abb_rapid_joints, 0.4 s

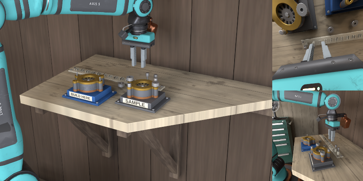R joints 31 -7 108 0 79 -29, 510 -269 100, 0 1 -100, 4 100 1, 27. Camera -925 -918 712, 83 38 -42, 41 -91 -2
MoveAbsJ [31.1,-6.7,107.8,0.4,79.0,-29.2], vmax, fine, tool0;
g_MoveTo 27.1;

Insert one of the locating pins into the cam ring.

MoveAbsJ [31.9,-3.2,108.5,-0.1,74.4,-26.2], vmax, fine, tool0;
